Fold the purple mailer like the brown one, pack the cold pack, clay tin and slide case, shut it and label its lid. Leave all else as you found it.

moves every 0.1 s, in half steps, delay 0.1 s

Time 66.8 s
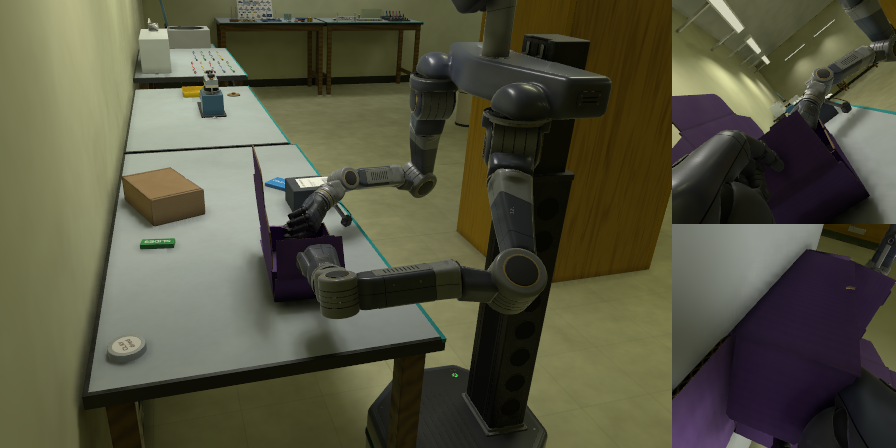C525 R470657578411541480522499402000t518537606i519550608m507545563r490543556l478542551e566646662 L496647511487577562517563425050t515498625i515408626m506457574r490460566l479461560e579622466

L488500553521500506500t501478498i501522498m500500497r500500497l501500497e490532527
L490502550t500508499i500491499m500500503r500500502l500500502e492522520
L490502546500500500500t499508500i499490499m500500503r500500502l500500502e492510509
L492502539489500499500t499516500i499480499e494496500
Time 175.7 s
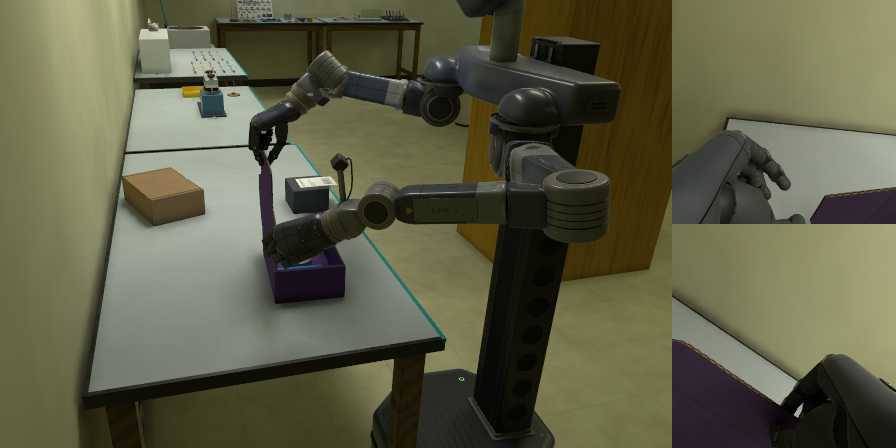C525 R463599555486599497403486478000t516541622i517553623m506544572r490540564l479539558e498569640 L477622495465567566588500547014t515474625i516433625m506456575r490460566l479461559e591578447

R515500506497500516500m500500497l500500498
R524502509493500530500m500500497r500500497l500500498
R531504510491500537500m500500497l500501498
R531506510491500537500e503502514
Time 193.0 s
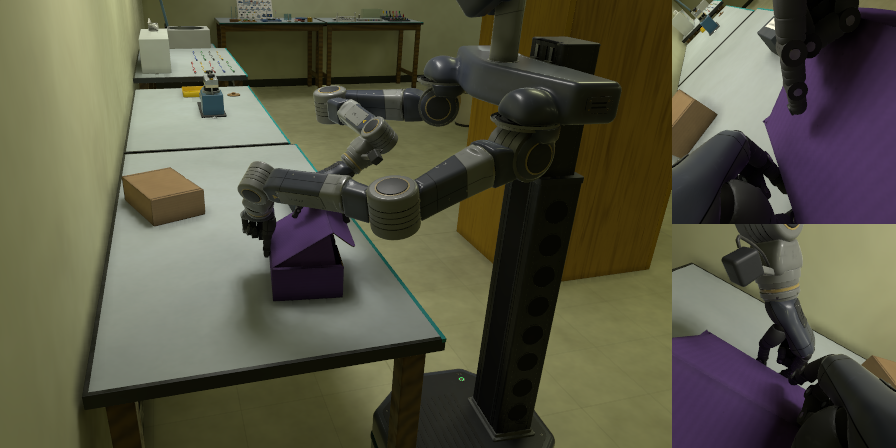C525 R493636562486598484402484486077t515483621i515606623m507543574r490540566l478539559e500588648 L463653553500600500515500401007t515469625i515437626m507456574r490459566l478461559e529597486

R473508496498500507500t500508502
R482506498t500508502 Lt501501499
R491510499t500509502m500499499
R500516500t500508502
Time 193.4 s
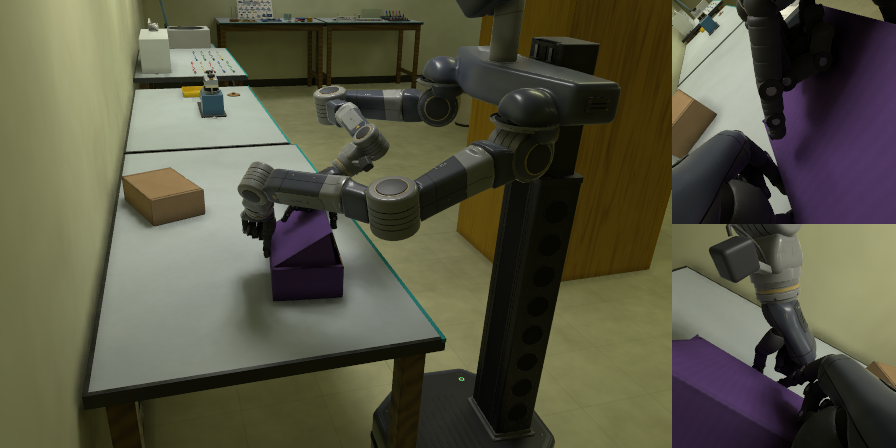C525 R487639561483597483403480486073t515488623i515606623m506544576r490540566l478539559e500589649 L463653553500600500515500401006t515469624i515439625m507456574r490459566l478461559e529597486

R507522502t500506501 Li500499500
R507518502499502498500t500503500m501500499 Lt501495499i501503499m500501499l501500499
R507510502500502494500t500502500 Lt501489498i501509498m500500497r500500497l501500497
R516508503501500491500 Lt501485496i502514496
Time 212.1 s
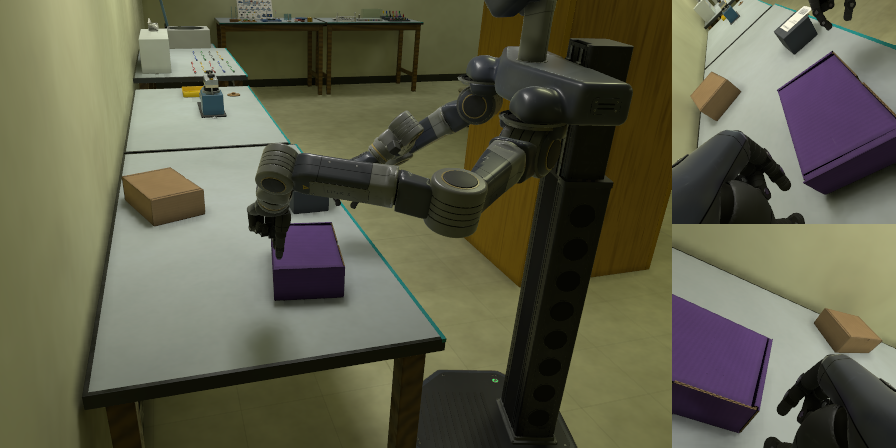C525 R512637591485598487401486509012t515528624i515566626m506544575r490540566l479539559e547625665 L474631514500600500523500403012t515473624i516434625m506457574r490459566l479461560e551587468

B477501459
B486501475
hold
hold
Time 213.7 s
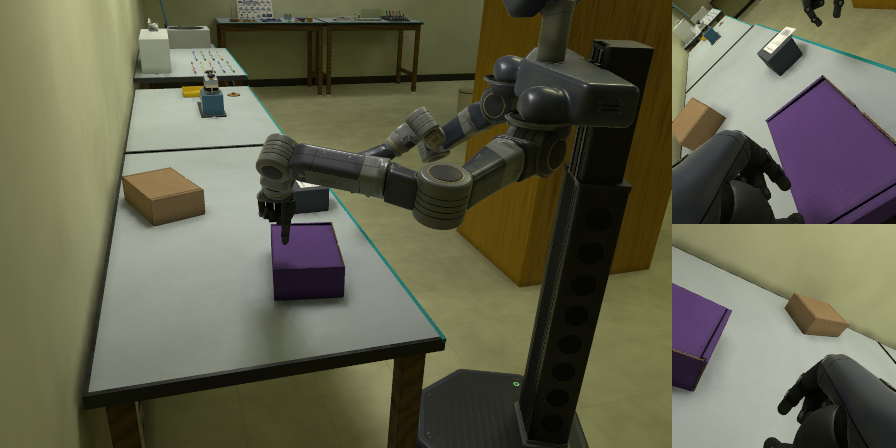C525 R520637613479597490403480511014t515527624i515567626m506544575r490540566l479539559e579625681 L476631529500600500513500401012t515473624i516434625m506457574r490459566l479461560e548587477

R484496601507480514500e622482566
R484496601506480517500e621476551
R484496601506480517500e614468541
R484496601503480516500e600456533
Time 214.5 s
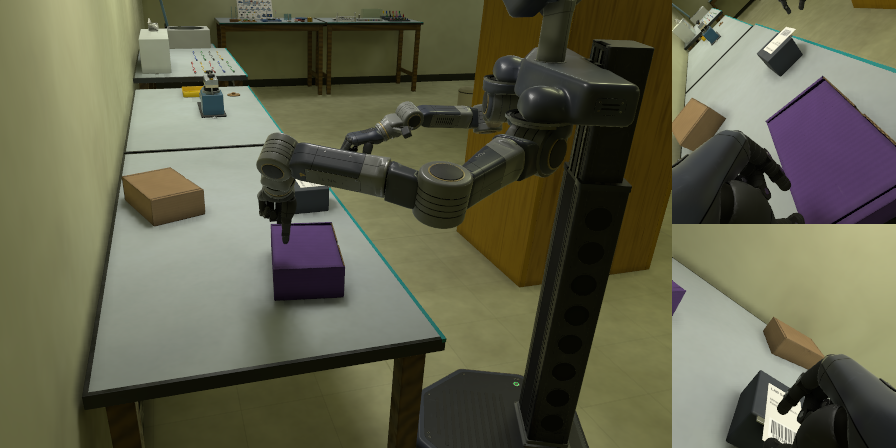C525 R512636657461591489411459481014t515527624i515567626m506544575r490540566l479539559e624609702 L476631529500600500513500401012t515473624i516434625m506457574r490459566l479461560e548587477

R488496563500490513500e516474505
R493496536500494506500
hold
hold
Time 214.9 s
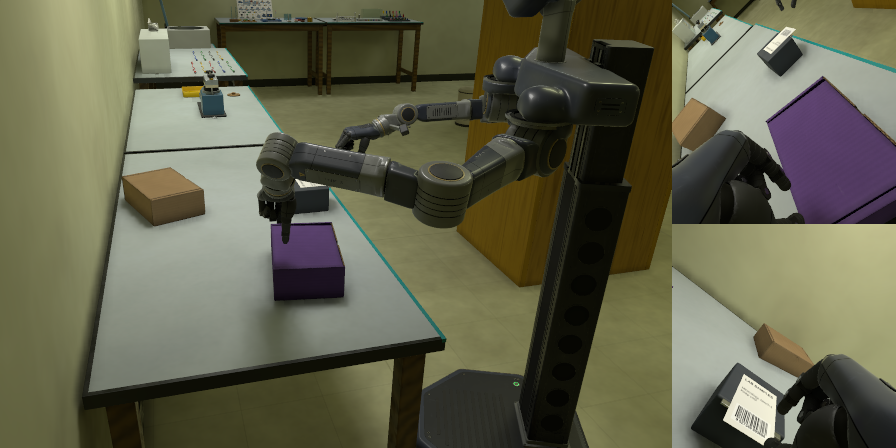C525 R510635669455588487415453475014t515527624i515567626m506544575r490540566l479539559e629601704 L476631529500600500513500401012t515473624i516434625m506457574r490459566l479461560e548587477

hold
hold
hold
R503498497
hold
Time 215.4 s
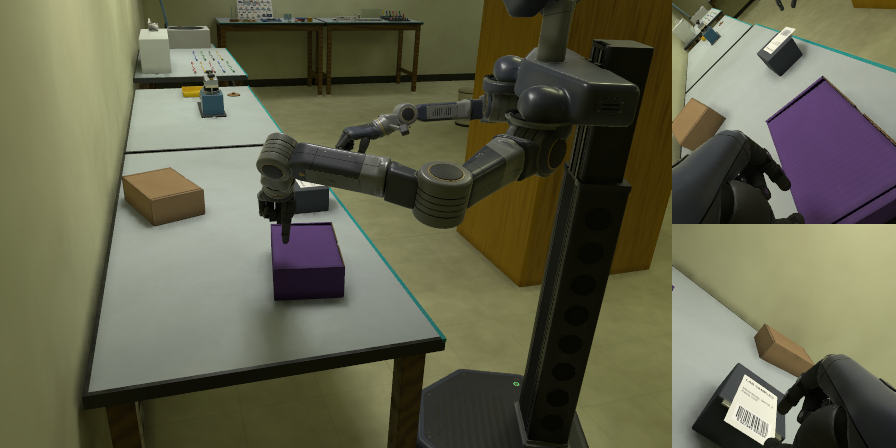C525 R510635668455588487415453475014t515527624i515567626m506544575r490540566l479539559e629601704 L476631529500600500513500401012t515473624i516434625m506457574r490459566l479461560e548587477

R501500497
hold
hold
R501516497495500516500
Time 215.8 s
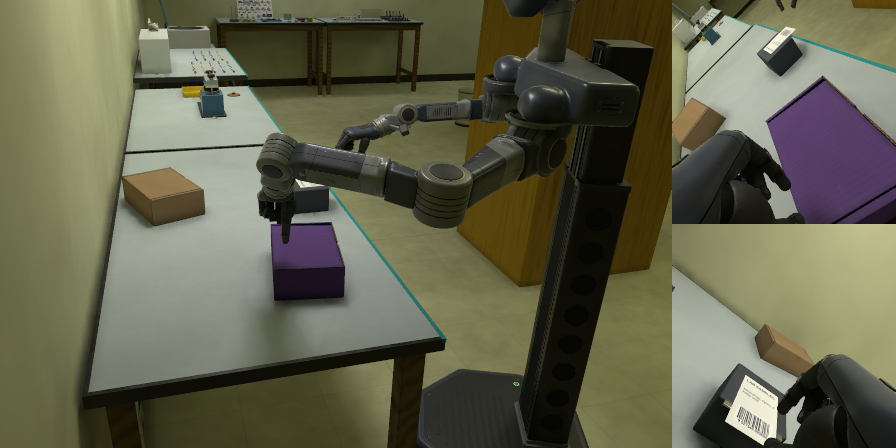C525 R510635668455588487415453475014t515527624i515567626m506544575r490540566l479539559e629601704 L476631529500600500513500401012t515473624i516434625m506457574r490459566l479461560e548587477

R499534498490500531500
R497542499489500536500i500499500
R497542497489500536500e523658382
R496542495490500537500i500499500e508640364
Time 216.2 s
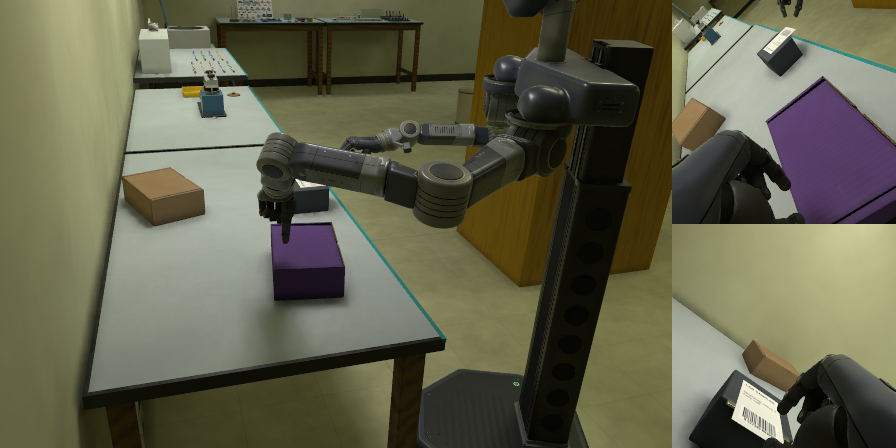C525 R508642667438576481427435479014t515527624i515566626m506544575r490540566l479539559e635621693 L476631529500600500513500401012t515473624i516434625m506457574r490459566l479461560e548587477

R489532493492500532500t501502500i500497499e489602381
R480520492495500523500t501507499i501493498m500500498r500500498l500500499e473560422
R476516491498500513500t500501500i500499500m500499500r499500500l501500500
R473512490499500509500t500504499i500496499m500500499r500500499
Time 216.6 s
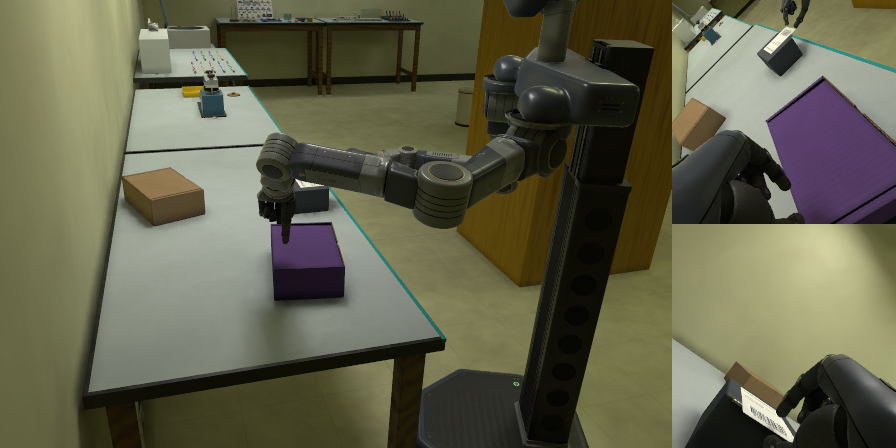C525 R504648666423560477442420483008t515530624i516562624m506544574r490540565l478539559e633644669 L476631529500600500513500401012t515473624i516434625m506457574r490459566l479461560e548587477

R480506492t499501501i499500501m500500501r500500501l500500501
R492502496499500503500t500503501i500498501
Rt500503501i500498501
R504498499t500505500i500495500
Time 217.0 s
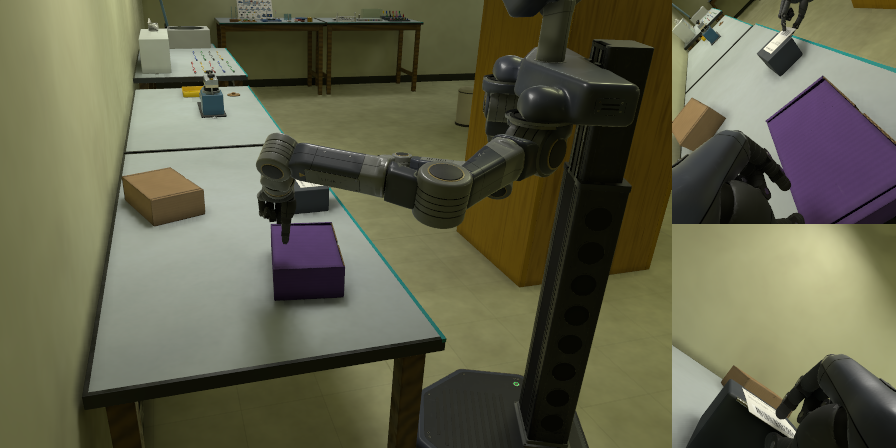C525 R501649665421557477445418484006t515532624i515562625m507544574r490540566l479539560e629647665 L476631529500600500513500401012t515473624i516434625m506457574r490459566l479461560e548587477

Rt500506500i501494500
R502498499t500506500i501495500
Rt500505500i501495500
Rt500506500i500499500
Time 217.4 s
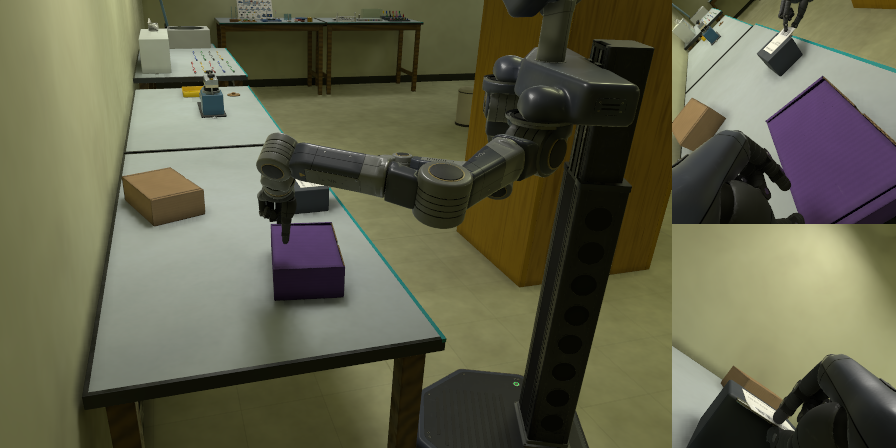C525 R501649665421557477445418484000t515538625i516556626m507544574r490540566l478539560e629647665 L476631529500600500513500401012t515473624i516434625m506457574r490459566l479461560e548587477

Rt501506498i501494498m500500499r500500499l501500499
Rt501510495i502488495m500500497r500500497l501500497
Rt502512494i503483493
Rt501511495m500500497r500500497l501500497
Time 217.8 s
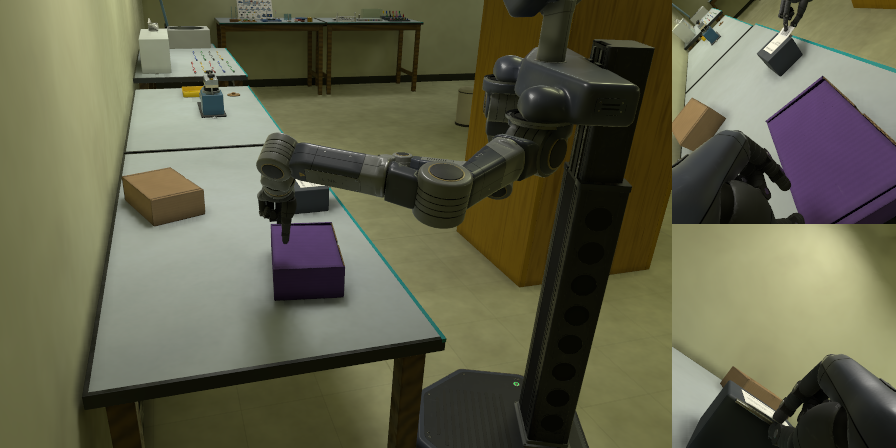C525 R501649665421557477445418484000t515541624i517555626m507544572r490540564l479539558e629647665 L476631529500600500513500401012t515473624i516434625m506457574r490459566l479461560e548587477

R502492499i502486494m500500497r500500497l501500497
R499480498m500500497
R497472499m500500497r500500497l500500498
R499466498m500500497r500500497l500500498
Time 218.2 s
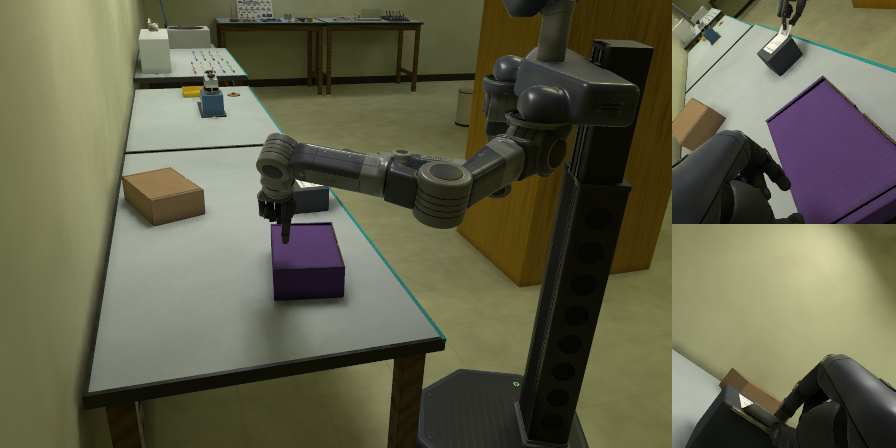C525 R500646664421557476445418484000t515542623i517553625m507544569r490540561l479539555e628647666 L476631529500600500513500401012t515473624i516434625m506457574r490459566l479461560e548587477

R502456499m500500497e503478539
R507442502m500500497r500501498l500501498
R512430504
R514424504m500500497
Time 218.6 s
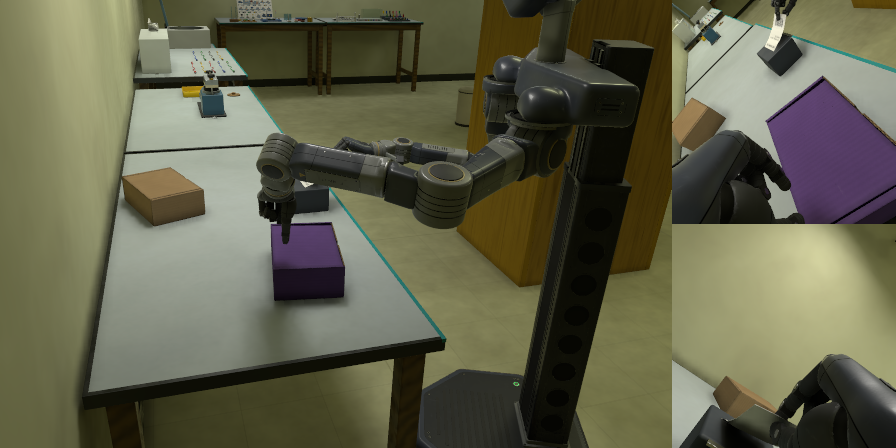C525 R500636664421557477445418484000t515542623i517553625m507544565r490540558l479540552e629642674 L476631529500600500513500401012t515473624i516434625m506457574r490459566l479461560e548587477

R514422504m500501498r499501499l500501499e509444563
R513424502e507434563
R511444501e502450544
R506474500r500501499l500501499e500482517
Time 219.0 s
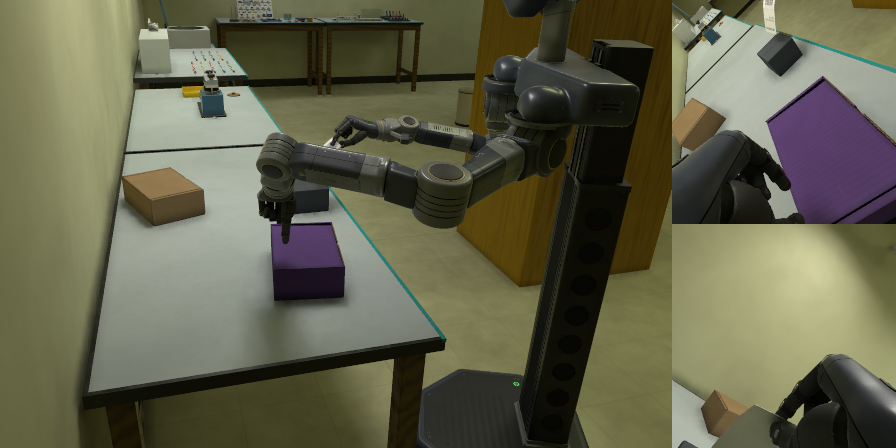C525 R503620665422557477445418484000t515542623i517553625m507545563r490541557l478541551e632630687 L476631529500600500513500401012t515473624i516434625m506457574r490459566l479461560e548587477

Re496500501
hold
hold
hold
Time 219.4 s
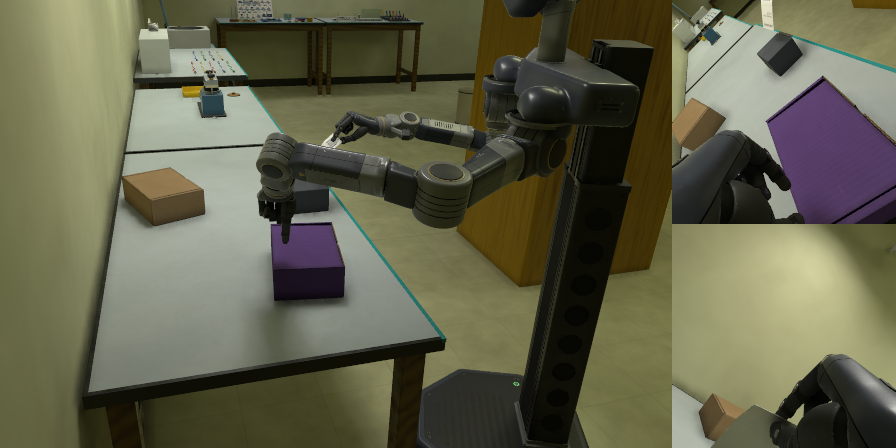C525 R503618665421557476445418484000t515542623i517553625m507545563r490542556l478542551e632627690 L476631529500600500513500401012t515473624i516434625m506457574r490459566l479461560e548587477

R503498501
R501498504
hold
hold
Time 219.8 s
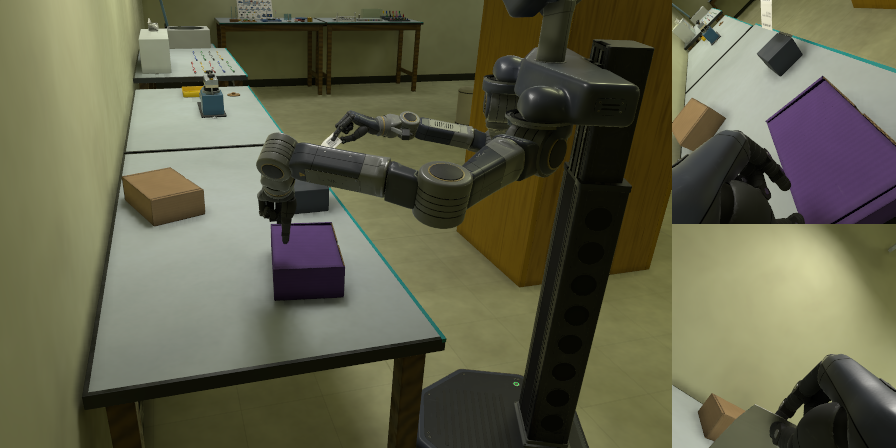C525 R503618666421557477445418484000t515542623i517553625m507545563r490542556l478542551e632627689 L476631529500600500513500401012t515473624i516434625m506457574r490459566l479461560e548587477

R502500493
R497500454500502500500
R492498410500504500500
R491496387501506502500e426352593
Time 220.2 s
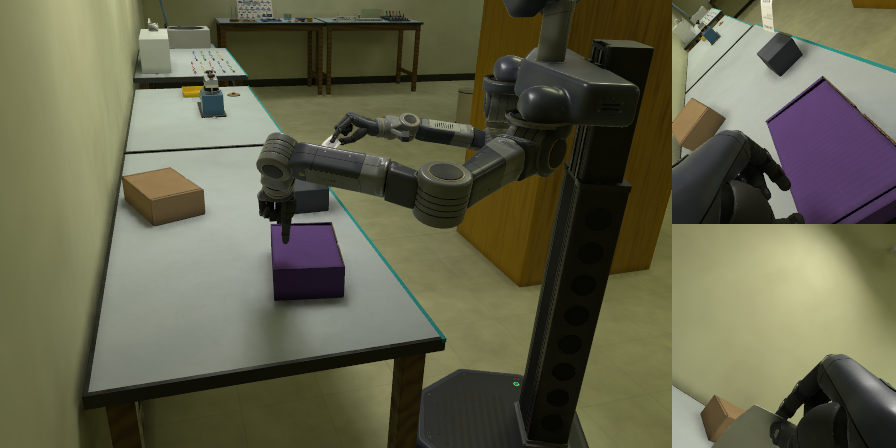C525 R502618659421557477445418485000t515542623i517553625m507545563r490542556l478542551e631626691 L476631529500600500513500401012t515473624i516434625m506457574r490459566l479461560e548587477

R492496384501506502500e387360571
R489500389500508500500e370416528
R488500390500508500500e365468494
R489498389500508500500e368500471
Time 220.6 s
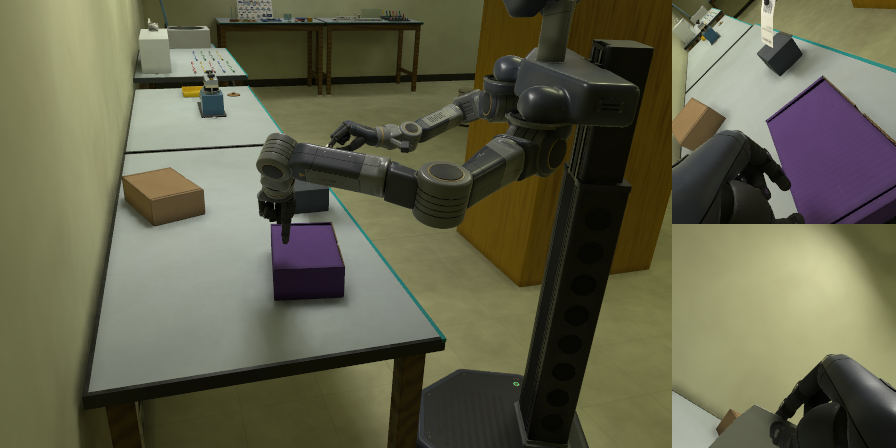C525 R499618634420557481444418487000t515542623i517553625m507545563r490542556l478542551e610600705 L476631529500600500513500401012t515473624i516434625m506457574r490459566l479461560e548587477

R491496389500508500500e378532453
R491496387500508500500e385550436
R489498388501508502500e385546419
R489498388501506502500
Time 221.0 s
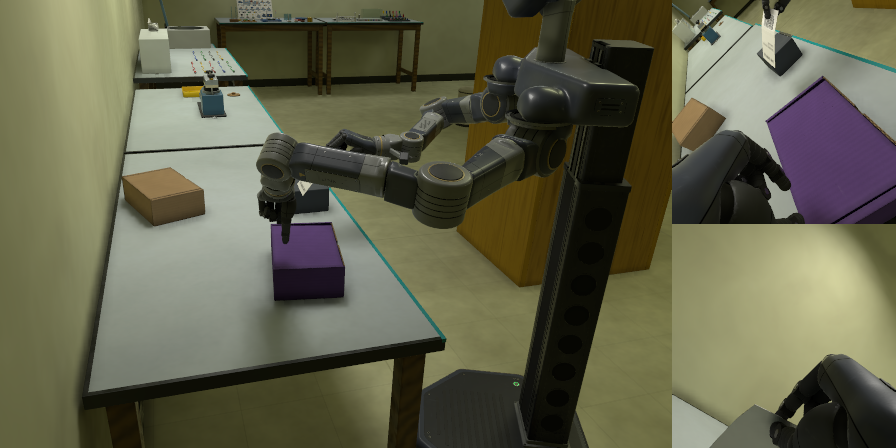C525 R496618610420558485443418490000t515542623i517553625m507545563r490542556l478542551e583605696 L476631529500600500513500401012t515473624i516434625m506457574r490459566l479461560e548587477

R491498387500506500500
R493498386500506500500t502509497r500501500
R493498386500506500500e426518382
R492498384499506503500
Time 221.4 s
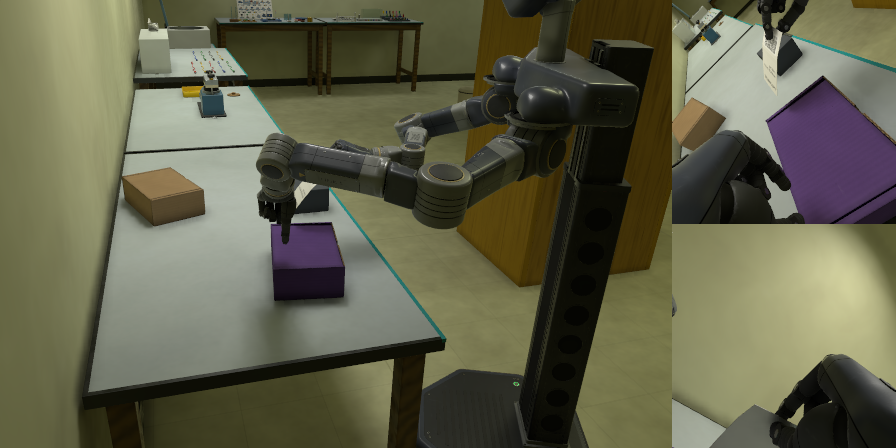C525 R493618585419558489443418492000t515542623i517553625m507545563r490542556l478542551e562613674 L476631529500600500513500401012t515473624i516434625m506457574r490459566l479461560e548587477

R491496387499506503500e463530375
R493496401500504500500e489544388
R497498417500504500500e497532406
R498498439e501520430
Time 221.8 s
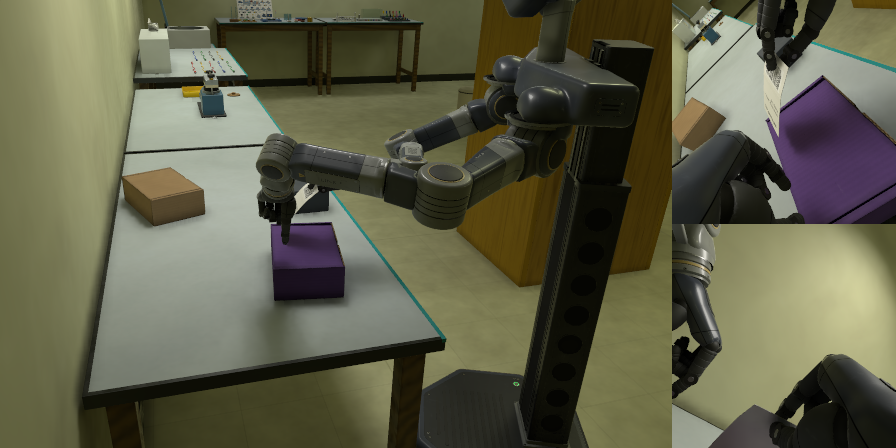C525 R490618562419558493442419495000t515542623i517553625m507545563r490543556l478542550e553619648 L476632529500600500513500401012t515473624i516434625m506457574r490459566l479461560e548587477

R498496458e507518451
R499498479499500503500e506512475
hold
hold
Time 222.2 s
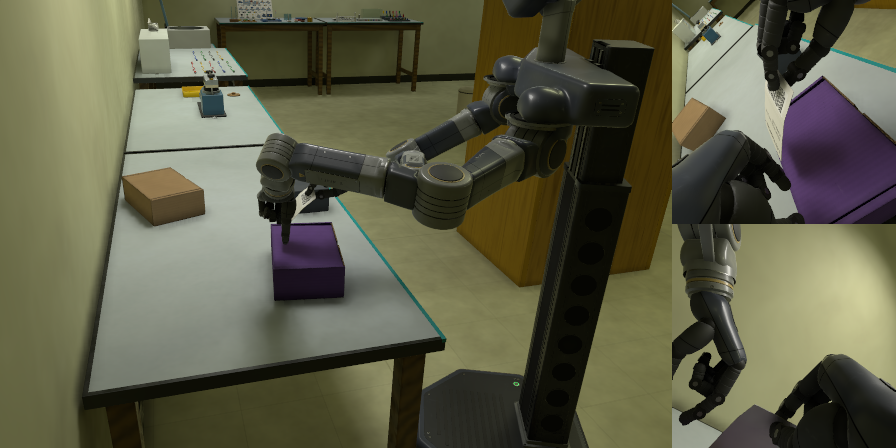C525 R489618554418557494443418496000t515542623i517553625m507545563r490543556l478542550e554622636 L476631529500600500513500401012t515473624i516434625m506457574r490459566l479461560e548587477

hold
hold
R504520501
R505540502 L502498506
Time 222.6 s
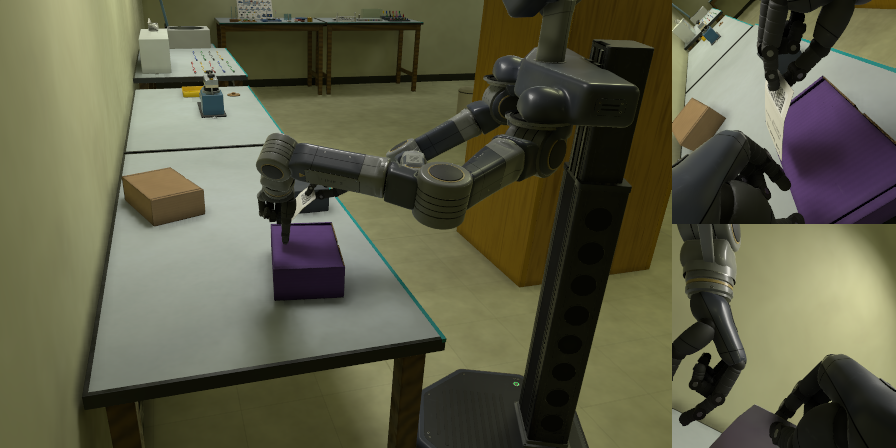C525 R489618554418557494443418496000t515542623i517553625m507545563r490543556l478542550e554622636 L476631529500600500513500401012t515473624i516434625m506457574r490459566l479461560e548587477

R505548502 L498502532
R510546503 L496504563
R516542505e511514502 L494506576
R519538506e510512505 L492508575
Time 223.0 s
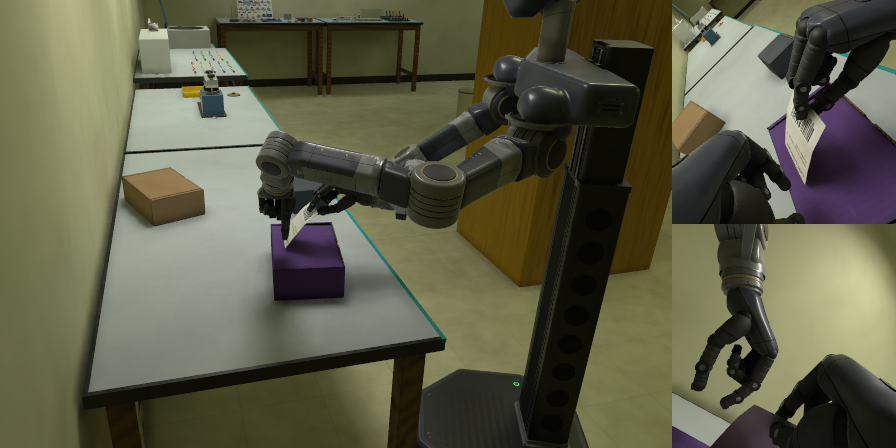C525 R491629554418557494443418496000t515542623i517553625m507545563r490543556l478542550e557627637 L475632538500600500513500401012t515473624i516434625m506457574r490459566l479461560e546588480

R523536505e512514504 L494520570
R522534503 L497532558
R520534504 L502540535
R518536504 L504540511e496516508
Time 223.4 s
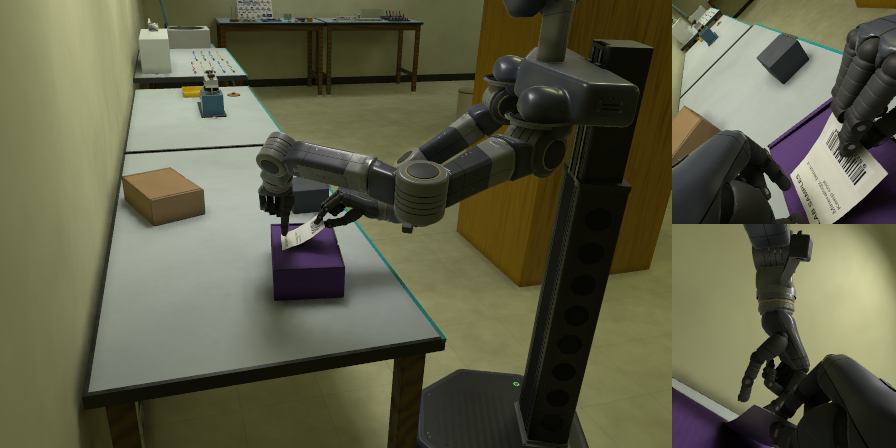C525 R495637555418557494443418496000t515542623i517553625m507545563r490543556l478542550e559630638 L474638551500600500512500401012t515473624i516434625m506457574r490459566l479461560e541590487

R513532502 L505534502
R507526502 L504528501
R505516502 L504522501
L503518501
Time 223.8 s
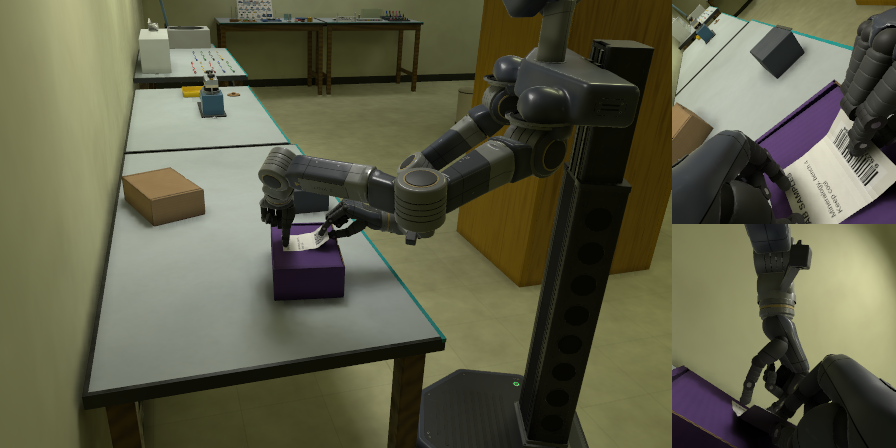C525 R497644555418557494443418496000t515542623i517553625m507545563r490543556l478542550e562633638 L474645552500600500513500401012t515473624i516434625m506457574r490459566l479461560e541593487

L503512501
Li499500500
L502512499
hold
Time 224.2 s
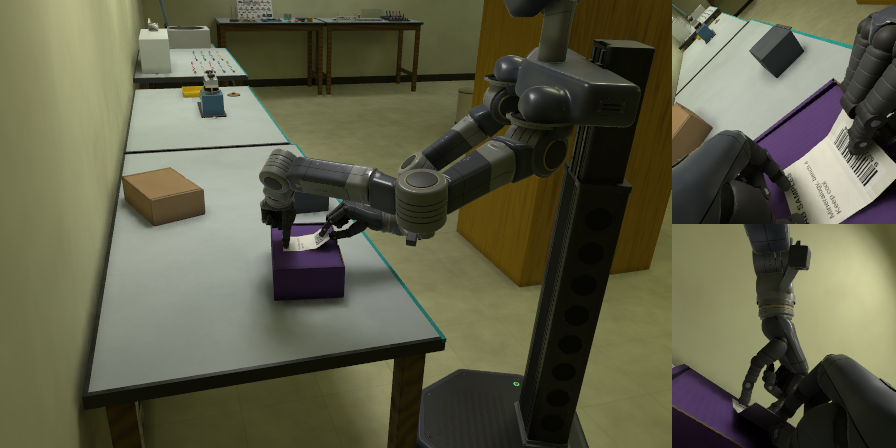C525 R497644555418557494443418496000t515542623i517553625m507545563r490543556l478542550e562633638 L474646552500600500513500401013t515473624i515434625m506457574r490459566l479461560e541594487

Li499499501
hold
R500498500
R498498501 Lt501499500
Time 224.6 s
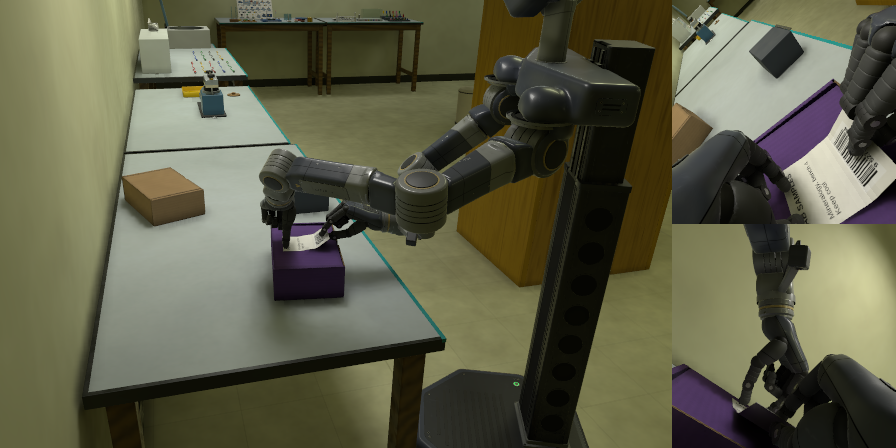C525 R497644555418557494443418496000t515542623i517553625m507545563r490543556l478542550e562633638 L474646552500600500513500401013t515473624i515435625m506457574r490459566l479461560e541594487

hold
Li500497500
hold
hold
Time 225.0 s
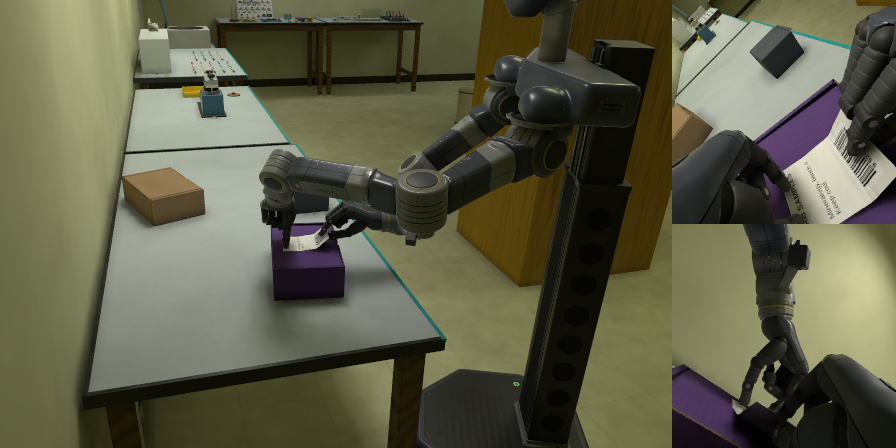C525 R497644555418557494443418496000t515542623i517553625m507545563r490543556l478542550e562633638 L474646552500600500513501401012t515473624i515434625m506457574r490459566l479461560e541594487

R496492501t501505499i501493498 L518512502t501499500
R492484501t501500500i500499500 L532510506i499498501
R494488500t500498500i500502500 L541512507
Rt500497500i500503500 L542512505e516504480
